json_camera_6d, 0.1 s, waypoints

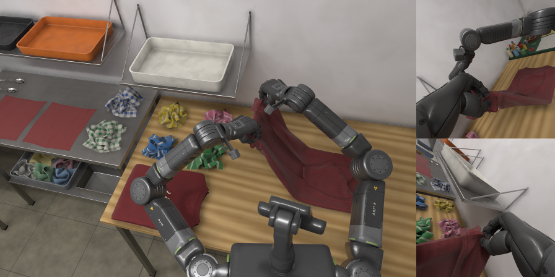R 214 -144 1335, -9 34 94, -48 -84 26, 0, tips 15 43 122, 20 58 126, 4 57 126, -13 51 122, -27 53 110. L 159 2 1225, 40 40 83, -72 69 2, 1, tips 16 -41 123, 21 -58 126, 4 -57 125, -13 -53 122, -28 -54 109. Base. Camera 1293, -10 -62 -78
{"right": {"position": [0.214, -0.144, 1.335], "rotation": [-0.874, 0.426, -0.234, -0.479, -0.839, 0.260], "gripper": 0.000, "thumb": [0.015, 0.043, 0.122], "index": [0.020, 0.058, 0.126], "middle": [0.004, 0.057, 0.126], "ring": [-0.013, 0.051, 0.122], "little": [-0.027, 0.053, 0.110]}, "left": {"position": [0.159, 0.002, 1.225], "rotation": [0.563, 0.607, -0.560, -0.725, 0.689, 0.018], "gripper": 0.001, "thumb": [0.016, -0.041, 0.123], "index": [0.021, -0.058, 0.126], "middle": [0.004, -0.057, 0.125], "ring": [-0.013, -0.053, 0.122], "little": [-0.028, -0.054, 0.109]}, "base": [0.000, 0.000, 0.000]}

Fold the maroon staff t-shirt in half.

{"right": {"position": [0.214, -0.146, 1.334], "rotation": [-0.875, 0.425, -0.234, -0.477, -0.840, 0.258], "gripper": 0.000, "thumb": [0.018, 0.058, 0.116], "index": [0.020, 0.046, 0.121], "middle": [0.004, 0.052, 0.123], "ring": [-0.013, 0.051, 0.122], "little": [-0.027, 0.054, 0.110]}, "left": {"position": [0.158, 0.002, 1.224], "rotation": [0.564, 0.607, -0.560, -0.723, 0.691, 0.020], "gripper": 0.000, "thumb": [0.017, -0.057, 0.116], "index": [0.020, -0.047, 0.121], "middle": [0.004, -0.054, 0.123], "ring": [-0.013, -0.053, 0.122], "little": [-0.028, -0.054, 0.109]}, "base": [0.000, 0.000, 0.000]}
